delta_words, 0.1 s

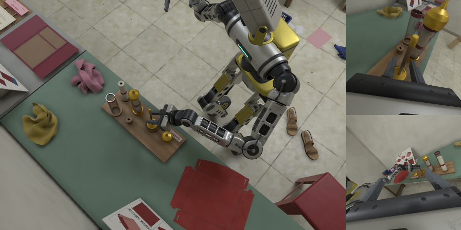R 20 978 982, -16 7 -98, -90 41 18, 110. L -106 1219 546, -81 53 26, 30 0 95, 34. Camera 1333, 0 91 42, 100 0 0

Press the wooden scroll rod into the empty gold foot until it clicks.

R right 0 tipaway 0 L right 0 tipaway 0
